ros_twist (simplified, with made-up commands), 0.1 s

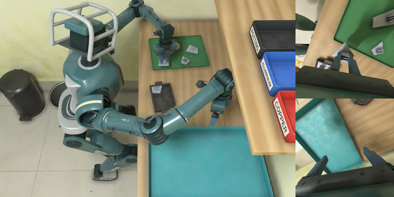R 531 -269 259, 0 0 -100, 35 94 0, 110. L 392 181 95, 0 0 -100, 97 23 0, 22. Base. Camera 210 -811 1183, 5 56 -82, 100 -9 0

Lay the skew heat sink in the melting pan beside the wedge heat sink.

right_twist: {linear: {x: 0.000, y: 0.000, z: 0.000}, angular: {x: 0.00, y: 0.00, z: 0.00}}
right_gripper: {position: 0.110}
left_twist: {linear: {x: -0.007, y: -0.099, z: 0.006}, angular: {x: -0.06, y: 0.03, z: 1.18}}
left_gripper: {position: 0.000}
cmd_vel: {linear: {x: 0.000, y: 0.000}, angular: {z: 0.00}}
